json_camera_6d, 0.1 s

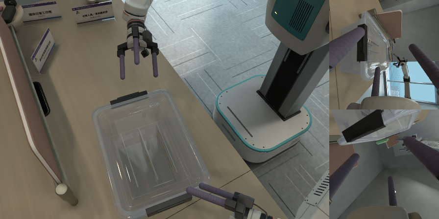R -88 -131 934, 8 94 -33, 86 10 51, 116. L 73 230 689, -89 -23 40, -18 -62 -76, 116. Camera 949, -1 -56 -83
{"right": {"position": [-0.088, -0.131, 0.934], "rotation": [-0.512, 0.322, 0.797, 0.855, 0.103, 0.508], "gripper": 0.116}, "left": {"position": [0.073, 0.230, 0.689], "rotation": [-0.426, 0.747, -0.510, -0.182, -0.623, -0.761], "gripper": 0.116}}

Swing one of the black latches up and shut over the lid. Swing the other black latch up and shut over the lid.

{"right": {"position": [-0.090, -0.161, 0.924], "rotation": [-0.511, 0.328, 0.795, 0.856, 0.102, 0.507], "gripper": 0.116}, "left": {"position": [0.091, 0.225, 0.664], "rotation": [-0.426, 0.750, -0.507, -0.178, -0.618, -0.766], "gripper": 0.116}}
